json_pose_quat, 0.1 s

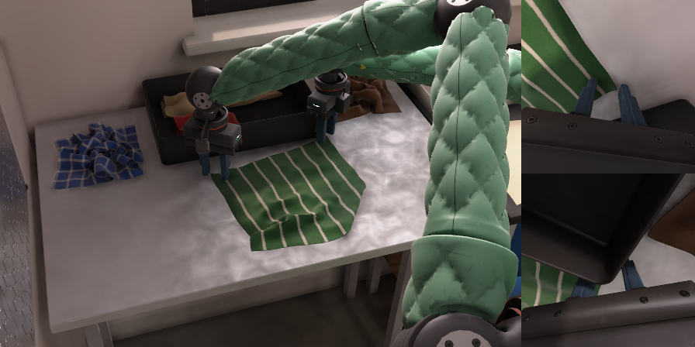R 821 265 20, -2 2 -100, 78 -63 -3, 33. L 712 519 20, -1 -2 -100, 45 89 -2, 33. Camera -356 519 943, 75 -7 -66, -9 -100 0
{"right": {"position": [0.821, 0.265, 0.020], "rotation": [0.013, -0.903, -0.430, 0.006], "gripper": 0.033}, "left": {"position": [0.712, 0.519, 0.020], "rotation": [0.003, -0.230, -0.973, 0.012], "gripper": 0.033}}

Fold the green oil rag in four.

{"right": {"position": [0.822, 0.265, 0.017]}, "left": {"position": [0.712, 0.520, 0.017]}}
